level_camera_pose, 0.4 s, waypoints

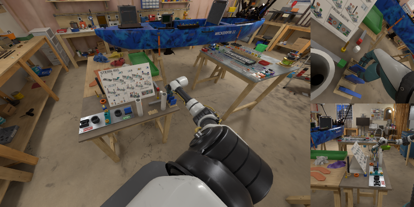R 128 616 680, 1 100 0, -36 0 93, 20, tips 15 30 124, 24 64 126, 7 65 126, -10 40 66, -21 40 59. Base. Head -41 47. Camera 1546, 0 73 68, 100 0 0
R532654420501600500464500593020t500500500i500500500m500500500r500500500l500500500 B500500500 E500500

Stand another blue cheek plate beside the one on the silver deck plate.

R532655420501600500464500593018t500502500i500497500m500497500 E501500
